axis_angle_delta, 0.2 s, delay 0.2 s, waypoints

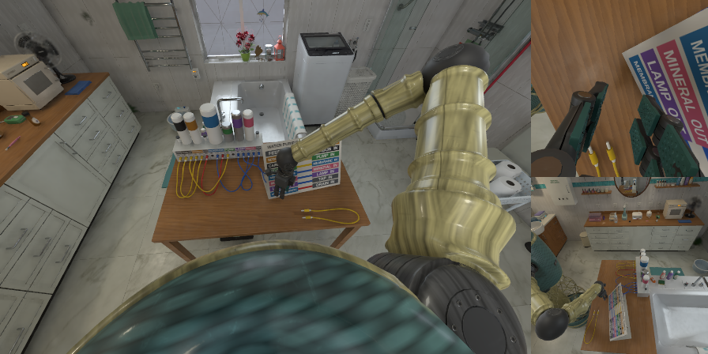R 569 -250 917, 3 2 -100, 67 -74 1, 39. Base. Head -18 52. Camera 122 -24 1661, 59 -19 -79, -31 -95 0

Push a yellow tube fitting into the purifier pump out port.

position: -5.7 -8.8 -1.4; rotation: -0.02 0.03 1.00 18.0
